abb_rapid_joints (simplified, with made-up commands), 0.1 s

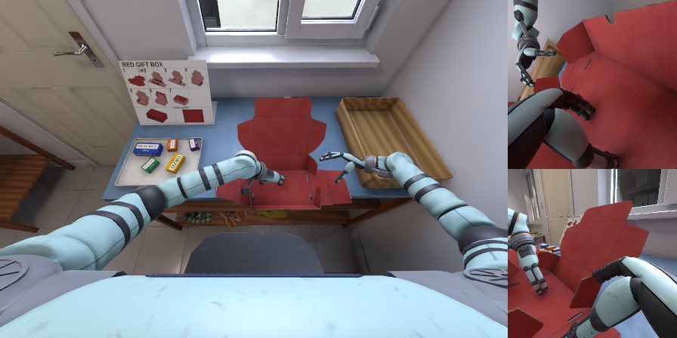R joints 18 55 -29 72 156 -71 -28, 417 -290 847, -27 74 -62, 85 48 20, 81, tips 13 -11 103, 18 89 104, 3 90 105. L joints 41 17 -60 84 66 -57 -19, 396 -69 775, 18 -2 -98, 1 100 -2, 61, tips 12 -2 104, 18 -77 105, 3 -75 105. Torso joints 297. Base. Head 0 56. Camera 97 0 1409, 50 0 -87, 0 -100 0
T_ROB_R: MoveAbsJ [17.7,54.8,-28.8,71.9,155.7,-71.5,-27.6], v10, fine, tool0;
T_ROB_R: g_MoveTo 80.6;
T_ROB_R: Set_thumb [12.5,-10.6,103.2];
T_ROB_R: Set_index [17.7,88.9,104.3];
T_ROB_R: Set_middle [3.1,89.7,105.4];
T_ROB_L: MoveAbsJ [40.9,16.9,-60.4,83.7,66.3,-57.1,-19.0], v10, fine, tool0;
T_ROB_L: g_MoveTo 61.4;
T_ROB_L: Set_thumb [12.0,-2.2,103.9];
T_ROB_L: Set_index [17.7,-77.0,105.2];
T_ROB_L: Set_middle [3.5,-75.4,105.4];
Set_torso [296.9];
Set_base [0.0,0.0,0.0];
Set_head [0.1,56.0];

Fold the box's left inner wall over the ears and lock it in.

T_ROB_R: MoveAbsJ [14.2,52.3,-23.7,74.0,154.8,-69.5,-21.3], v300, fine, tool0;
T_ROB_R: Set_thumb [12.7,-10.2,103.1];
T_ROB_R: Set_index [17.6,88.6,104.4];
T_ROB_R: Set_middle [3.2,89.9,105.3];
T_ROB_L: MoveAbsJ [40.8,16.3,-60.9,81.7,65.6,-56.7,-19.7], v80, fine, tool0;
T_ROB_L: g_MoveTo 61.6;
T_ROB_L: Set_thumb [13.0,-2.0,104.0];
T_ROB_L: Set_index [18.7,-77.0,105.3];
T_ROB_L: Set_middle [3.4,-75.3,105.5];
Set_base [0.0,0.1,0.0];
